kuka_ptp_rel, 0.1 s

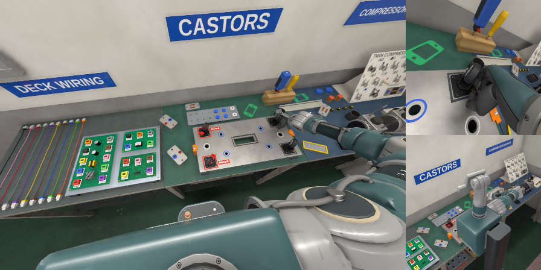R joints 37 75 -74 76 36 -25 81, 495 -546 45, 10 8 -99, 78 -62 3, 8, tips 18 30 106, 18 64 108, 6 43 74, -9 40 66, -22 39 59. Torso joints 795. Base. Head -10 60. Camera 118 -18 719, 49 -8 -87, -17 -98 0

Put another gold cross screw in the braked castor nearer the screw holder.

PTP_REL {A1 0.11, A2 0.45, A3 0.06, A4 0.61, A5 0.20, A6 -0.26, A7 -0.10}
GRIP(9.4)
SET_thumb({thumb_x 0.0, thumb_y -1.4, thumb_z -0.5})
SET_index({index_x 0.1, index_y 1.1, index_z -0.9})
